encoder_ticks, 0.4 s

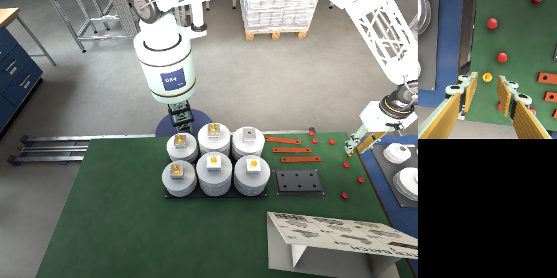R joints -39 68 62 0 50 58, 814 631 66, 0 0 -100, -34 -94 0, 42. Torso joints 203. Base. Camera 1078 -78 852, -56 14 -82, 32 94 -6
1606,2816,2756,2047,2622,2714,42,203,0,0,2048

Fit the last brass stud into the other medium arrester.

1606,2840,2753,2047,2600,2713,42,202,0,0,2048
